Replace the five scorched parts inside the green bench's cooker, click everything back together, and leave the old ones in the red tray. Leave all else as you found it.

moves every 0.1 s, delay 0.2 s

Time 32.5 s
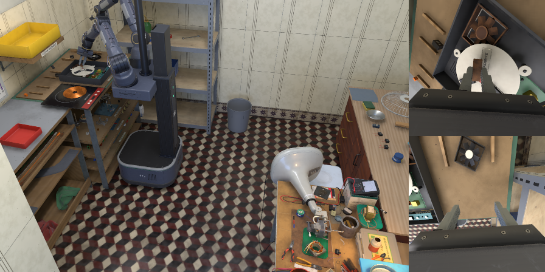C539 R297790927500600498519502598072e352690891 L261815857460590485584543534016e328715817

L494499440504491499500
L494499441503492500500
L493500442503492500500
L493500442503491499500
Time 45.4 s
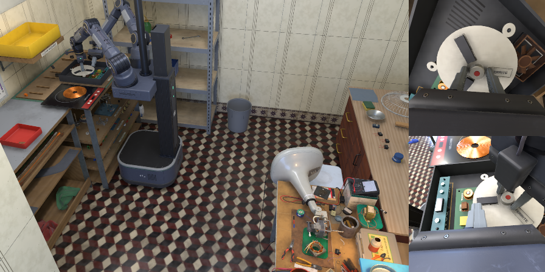C539 R285817857486564425402500519000e343721917 L265823854500600500467500594030e313720810

L500497499500500497500
L500495499500500495500
L500494499499500494500
L500494499499500495500
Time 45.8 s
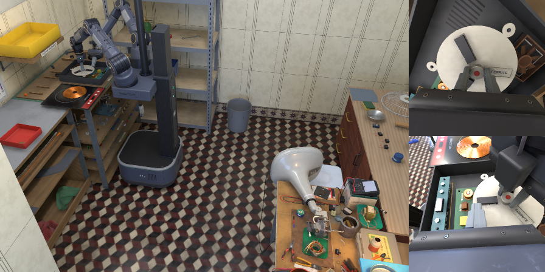C539 R285817857486564425402500519000e343721917 L265822854503600499467501594029e312721809

hold
L501498499500500499500
L501499500500499500500
R501500499 L501499501500498500500
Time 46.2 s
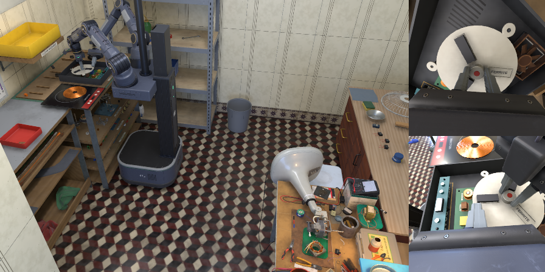C539 R285817857486564425402500519000e343721917 L265821854508600498467504594029e310723809

R501504498 L501499501500497500500
R500509496 L501499501500497500500
R500512497 L501500500500498502500
R501512499 L501500499501499503500
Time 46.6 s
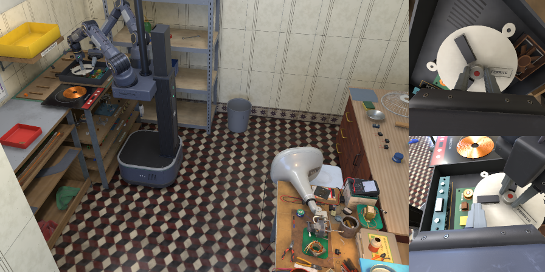C539 R285819857486564425402500519000e343723917 L265821855508600498464505593029e310724809

R502513502 L501499499
R502516504 L501499499500500501500
R502516503 L501498499500500502500
L501497499500501504500
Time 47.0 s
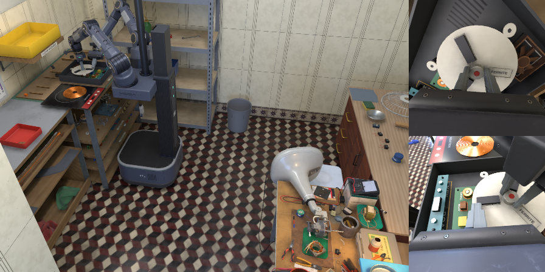C539 R285820857485562423402499518000e342725919 L265821855504600500463502593029e312722810

R502515501 L501498499500501505500
L501498499499501505500
L501499499499501504500
L501498499499501504500
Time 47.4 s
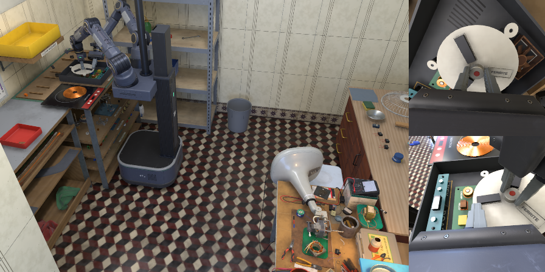C539 R285821857485562423402499518000e342726919 L266820855497600502463497593029e315718810

L501498499499501504500
L500498499499501503500
L500499499
L500500499498500500500
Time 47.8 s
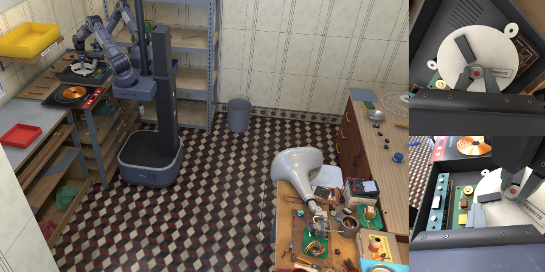C539 R285821857486562423402500518000e342726919 L266818855489599504463492593029e319714810

hold
hold
R499497501 L500491497e504498501
R500486503504502498500 L500482491498500498500e505491496
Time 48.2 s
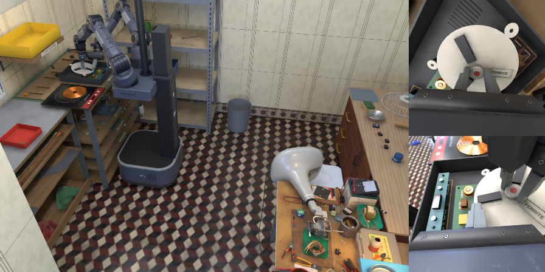C539 R285822857486562423402500518000e342726919 L266818855488599504463492593029e319714810

R505481506506507492500 L502478475498501497500
R512485512510514486500 L504481457499501496500
R516489516512520482500 L504486445500501495500
R518492518513524481500 L504490442500500495500
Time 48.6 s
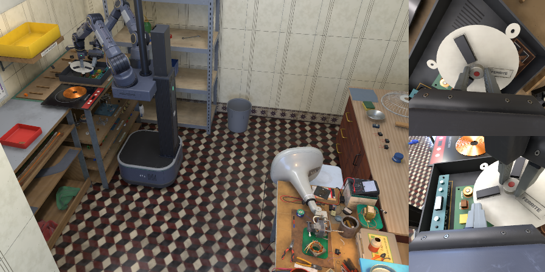C539 R287816860486569430404508528000e345716914 L266812846491600502464495593029e320707805

R518494521513526482500 L504494440499500495500
R518494521513526483500 L504496441499500495500
R518494520512527485500 L503498442499501495500
R517493520512528486500 L503500441499501495500
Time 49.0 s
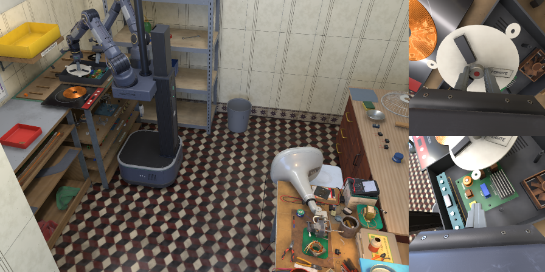C539 R293814867484583446421522558000e349700903 L267809826497600502464498593029e318698790

R518493521512529488500 L504505441499500495500
R518493521512529489500 L504511442499500495500
R518493521512530491500 L503521447499500496500
R518493521513531493500 L503528452500500496500
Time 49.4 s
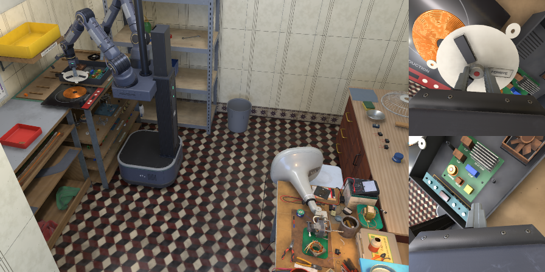C539 R300811876483593468455522587000e354690891 L268810802504600501464501593029e314695777

R518492521513531495500 L503529463500501497500
R517492520512530497500 L502525474
R514493517509525499500e502490473 L502520488
R510495512507518500500 L501516495
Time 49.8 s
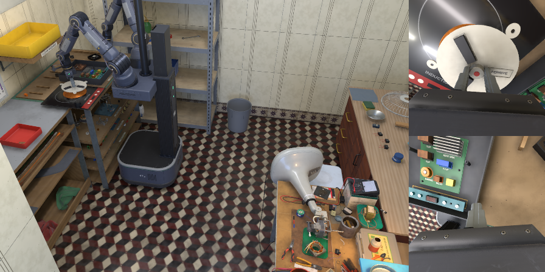C539 R308808886483598494502506600000e358683880 L269822784509600500466503594029e306700770

R505498506504509500500 L500508499
R503499502
L501500500499500500500
hold
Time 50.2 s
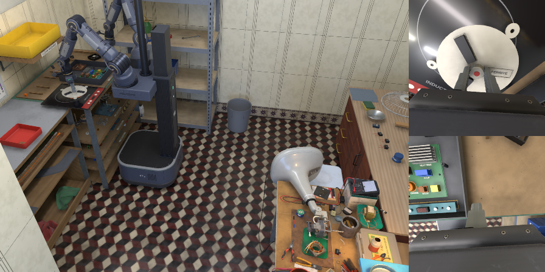C539 R311807889482598503518500598000e358681874 L269827782510600501466503594029e303702770

R501500499500500500500
L501500499500500500512
hold
hold
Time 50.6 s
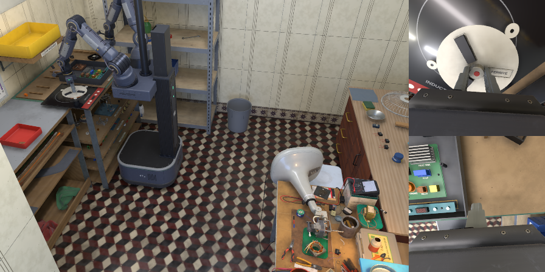C539 R311807889483598503519500598000e358681874 L269827782510599500466503594029e303702770

hold
L501498500
L500492500
L500486500
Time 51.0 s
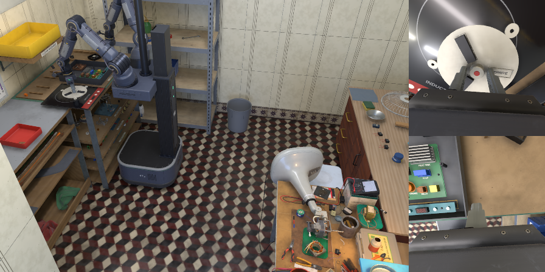C539 R311807889483598503519500598000e358681874 L269827782510599500466503594041e303702770

L501488500
hold
L501499499
hold
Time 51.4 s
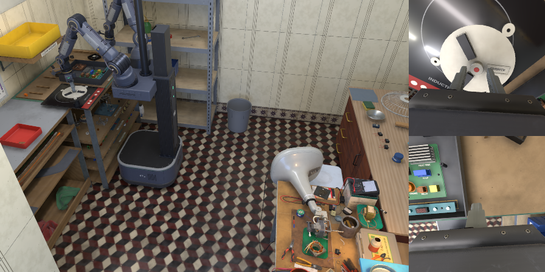C539 R311807889483598503519500598000e358681874 L269823783510599500466503594041e305700770

hold
hold
L501500500
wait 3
R497501495498494500500 L502494508501508501487
R492504489496488500500 L503489517502517501500
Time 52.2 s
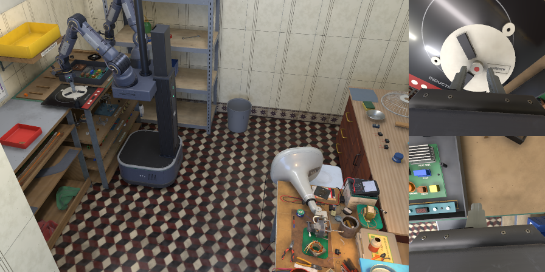C539 R311807889483598503519500598000e358681874 L269823783510599500466503594041e305700770

R488506484493481500500 L504484526502526502500
R486507481492477501500 L504484529502530502500
R485507479492475502500 L505485531503532501500
R484507478492474503500 L505488532503533501500
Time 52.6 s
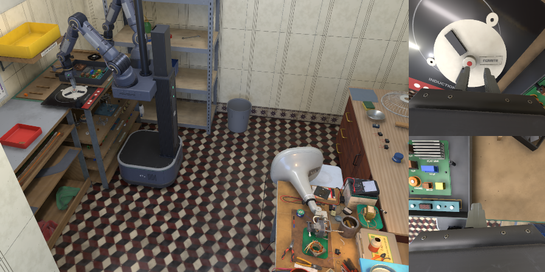C539 R307809884483598493499507600000e355684880 L270819790508600500491501600028e308697771

R484507479491475505500 L505492531502532501500
R485507478490475506500 L505495532502533502500
R485507479491475507500 L505498532502533502500
R484506478491475508500 L505499531502533502500
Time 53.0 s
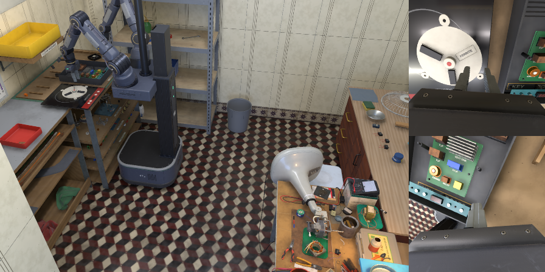C539 R300812876484596476464517592000e351690890 L271814803507600500537498593028e309697773

R484507479491476509500 L504499530502532501500
R484507479491477510500 L504499530502532501500
R485506478491477511500 L504500531502533501500
R485505479491478512500 L505502530501532502500
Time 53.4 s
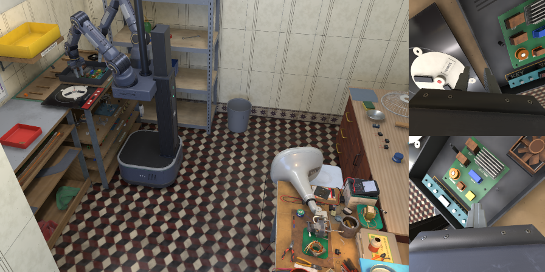C539 R293815867485590458433522571000e346699900 L273814816504600500575497566028e308700776

R485506479491478513500 L505505531501532502500
R484506479491479514500 L505508531501532502500
R485506479491480514500 L505512531501532501500
R486505481492482514500 L505514529501531501500
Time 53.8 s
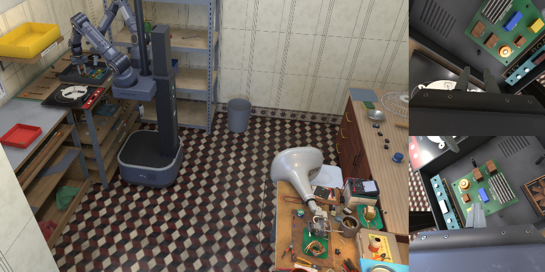C539 R287818859486581443411515544000e341711909 L275816829502600500597498526028e305705782

R490504485493486512500 L504513523501525501500
R493502489495491509500 L503510516501518501500
R497500494 L501505508500509501500
hold
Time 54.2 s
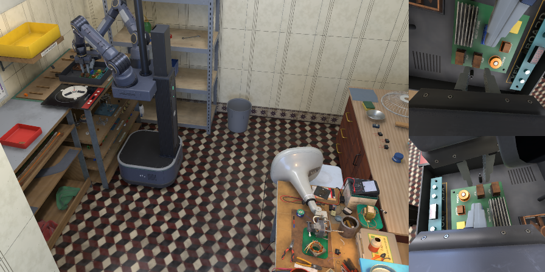C539 R281820852487571431402501520000e339722915 L277822841501600500599499484028e303711788

R501499499500500500500 L501499499
hold
hold
hold
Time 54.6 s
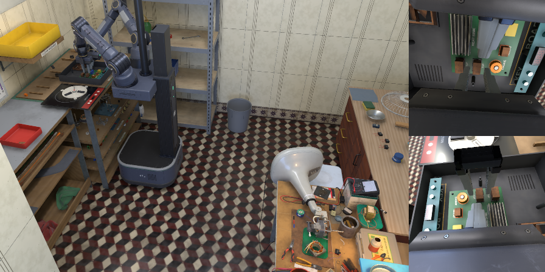C539 R281820852487570430402500519000e339723915 L277822842500600499598500482028e303712789

hold
L500499498
hold
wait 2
R500505497 L501504499
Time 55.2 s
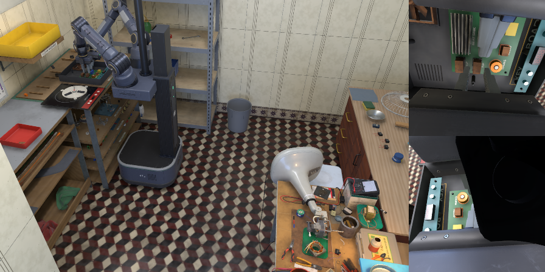C539 R281820852487570430402500519000e339723915 L276822842500600500598500482028e302712788

R500510495 L501509500
R500513497 L501512499
R501512500 L501511499
R501511503 L501509499
R502514503501500500500 L500508499
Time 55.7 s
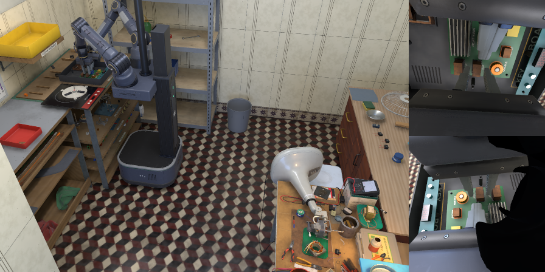C539 R280824851487570430402500519000e337726916 L276826842500600499598500482028e301714790

R502515503 L500505499
R502515501
Re492504496
hold
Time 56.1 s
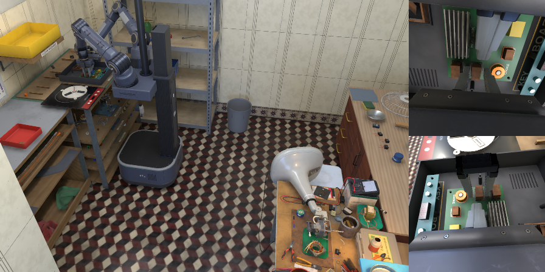C539 R280824852486569429402499518000e337727917 L277828842500600500598500482028e301716791

hold
hold
hold
L500499500
L499498501
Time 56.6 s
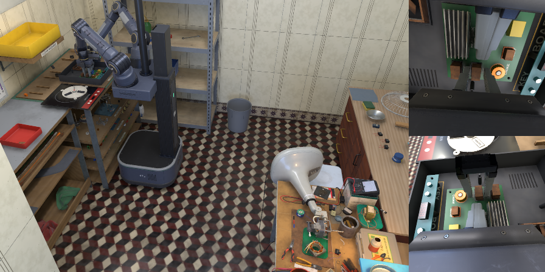C539 R280824852486569429402499518000e337727916 L277828842500600500598500482028e301716791

hold
L500499500
hold
hold
L500499499500500500472
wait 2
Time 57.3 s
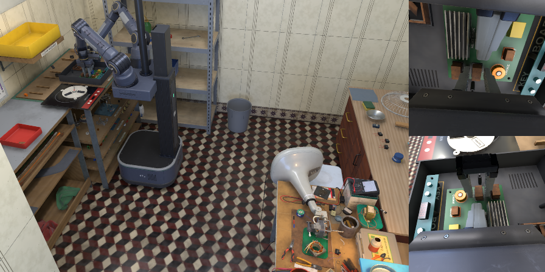C539 R280824852486569429402499518000e337727916 L277828842500600500598500482028e301716791

hold
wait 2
L501497500
L501493500
L501488500
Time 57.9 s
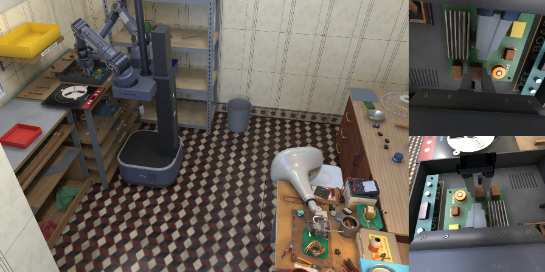C539 R280824852486569429402499518000e337727916 L276828842500600499598500482016e301716791

L501484500
L500490499
L500495499
hold
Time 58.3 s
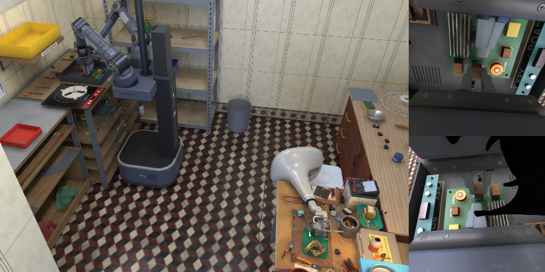C539 R280824852486569429402499518000e337727916 L277824842500600500598500482016e302713789

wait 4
L500501500
hold
hold
hold
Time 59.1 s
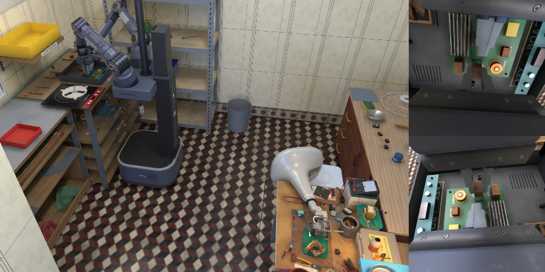C539 R280824852486569429402499518000e337727916 L277824842500600500598500482016e302713789

L497491492502499499500
R503514500 L495483482503498497500
R503513500 L490478467506496495500
L487480457507495493500
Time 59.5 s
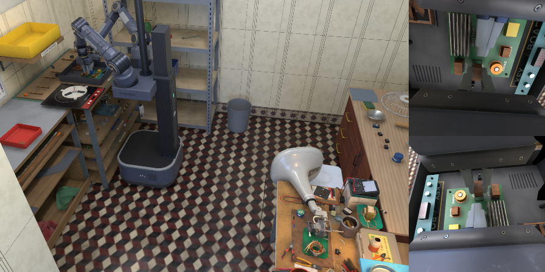C539 R280824852486569429402499518000e337727916 L276821840501600501598499483016e301711785

R503512500 L484478449508494491500
R503511500 L485479449507493491500
R503510500 L485479450507493491500
L485480450505492492500
